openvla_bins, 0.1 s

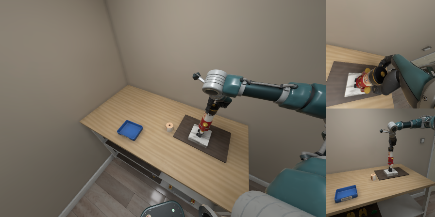R 261 -3 570, 0 69 72, 85 -38 37, 64, tips 15 7 125, 24 85 125, 6 86 125, -10 41 59, -22 41 52. Base. Camera 713, 0 -69 -72

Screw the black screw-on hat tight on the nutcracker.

127 128 128 128 99 100 174 128 128 128 128 128 128 128 128 128 128 126 130 129 127 131 128 128 128
